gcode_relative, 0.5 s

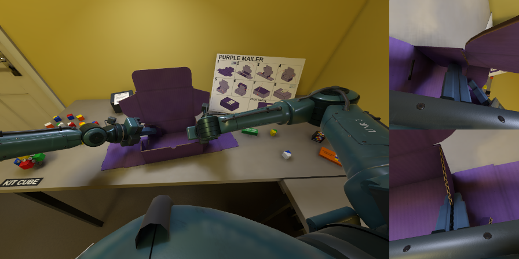R 500 -121 33, 65 -1 -76, -1 -100 1, 2. L 536 69 57, 45 -73 -51, -1 -57 82, 0. Base. Head -13 43. Camera 108 -18 444, 71 -16 -69, -22 -98 0

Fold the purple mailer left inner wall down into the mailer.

T1 G91 G1 X0.0 Y0.0 Z0.0 A0.0 B0.0 C0.0 S0.0
T2 G91 G1 X3.4 Y-3.0 Z-0.1
